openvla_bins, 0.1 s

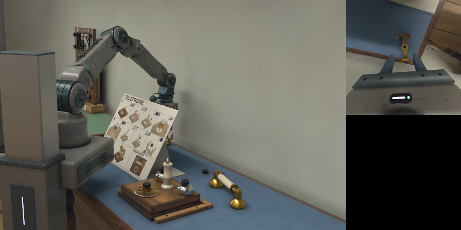R -36 55 1988, -3 98 22, -79 -16 59, 50. Base. Camera 606, 2 -97 -23

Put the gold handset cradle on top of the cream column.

128 131 128 128 128 128 117 128 128 128
